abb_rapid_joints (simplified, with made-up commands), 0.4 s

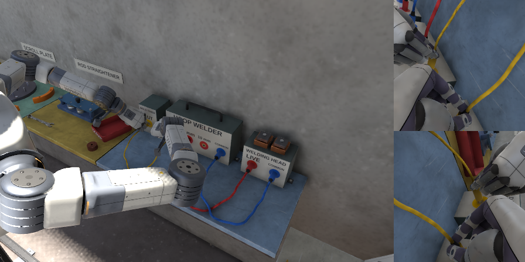R joints 71 19 -91 78 86 -33 -64, 603 78 67, 53 16 -83, -28 96 0, 0, tips 16 36 124, 17 54 125, 6 43 68, -10 40 60, -20 39 54. L joints 78 56 -103 109 49 -35 -14, 562 213 66, 48 28 -83, -29 95 15, 0, tips 16 -37 124, 17 -54 126, 6 -44 67, -10 -40 60, -21 -39 54. Torso joints 754. Base. Camera 61 -705 853, 53 58 -62, 74 -67 1
T_ROB_R: MoveAbsJ [70.9,18.6,-90.6,78.5,85.9,-32.9,-64.0], v10, fine, tool0;
T_ROB_R: g_MoveTo 0.0;
T_ROB_R: Set_thumb [16.4,36.4,123.6];
T_ROB_R: Set_index [16.7,54.0,125.1];
T_ROB_R: Set_middle [6.5,43.2,68.3];
T_ROB_R: Set_ring [-9.6,40.0,60.4];
T_ROB_R: Set_little [-20.5,39.1,54.4];
T_ROB_L: MoveAbsJ [78.2,56.5,-102.8,108.7,49.4,-35.3,-14.3], v10, fine, tool0;
T_ROB_L: g_MoveTo 0.0;
T_ROB_L: Set_thumb [16.0,-37.1,123.7];
T_ROB_L: Set_index [17.0,-54.2,126.0];
T_ROB_L: Set_middle [6.0,-43.6,67.5];
T_ROB_L: Set_ring [-9.6,-40.2,59.9];
T_ROB_L: Set_little [-20.8,-39.4,54.4];
Set_torso [753.9];
Set_base [0.0,0.0,0.0];

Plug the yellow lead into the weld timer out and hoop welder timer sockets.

T_ROB_R: MoveAbsJ [70.4,15.7,-89.0,71.7,89.3,-33.4,-69.4], v80, fine, tool0;
T_ROB_R: Set_thumb [19.8,72.5,104.5];
T_ROB_R: Set_index [23.8,16.8,102.4];
T_ROB_R: Set_middle [6.4,43.3,63.5];
T_ROB_R: Set_ring [-9.5,40.9,56.7];
T_ROB_R: Set_little [-20.9,40.2,52.2];
T_ROB_L: MoveAbsJ [79.8,54.8,-104.4,103.2,53.1,-32.9,-18.2], v60, fine, tool0;
T_ROB_L: g_MoveTo 0.6;
T_ROB_L: Set_thumb [19.8,-72.7,104.7];
T_ROB_L: Set_index [25.0,-14.2,102.0];
T_ROB_L: Set_middle [6.1,-43.6,63.1];
T_ROB_L: Set_ring [-9.6,-41.2,56.9];
T_ROB_L: Set_little [-21.1,-40.4,51.2];
Set_base [0.0,0.1,0.0];
